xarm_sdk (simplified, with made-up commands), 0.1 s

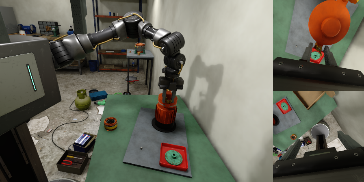R 452 -64 1354, 0 0 -100, 0 -100 0, 110. L 556 448 999, 0 0 -100, 92 39 0, 34. Base. Camera 647 -216 1372, -33 83 -45, 92 39 4
right.set_servo_cartesian([452.3, -64.1, 1354.1, 180.0, 0.0, 0.0])
right.set_gripper_position(850)
left.set_servo_cartesian([555.9, 447.7, 998.5, 179.8, -0.1, 112.9])
left.set_gripper_position(260)
base.move(0.0, 0.0, 0.0)

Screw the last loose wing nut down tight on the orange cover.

right.set_servo_cartesian([452.3, -64.2, 1354.1, 180.0, 0.0, 0.0])
left.set_servo_cartesian([556.1, 448.0, 1005.3, 179.8, 0.0, 112.9])
